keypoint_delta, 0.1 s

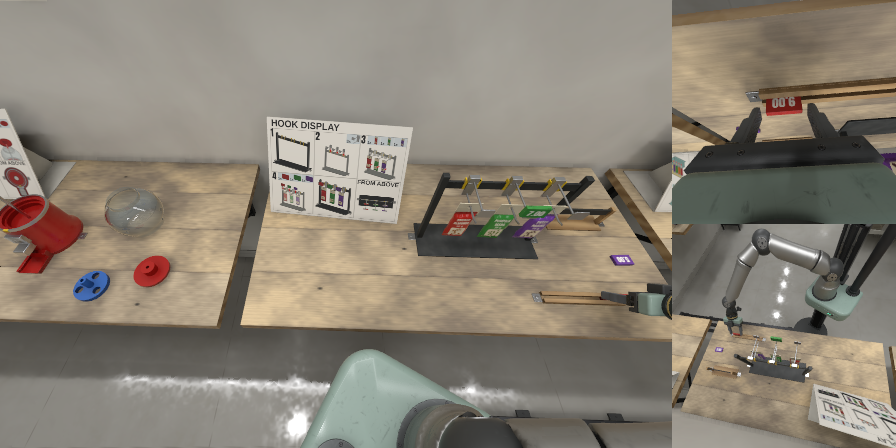R 755 731 269, 1 86 51, -100 0 3, 66. Base. Camera 773, 0 83 56, 100 0 0

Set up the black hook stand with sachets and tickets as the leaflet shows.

R499507501501499500501499500 B500500500
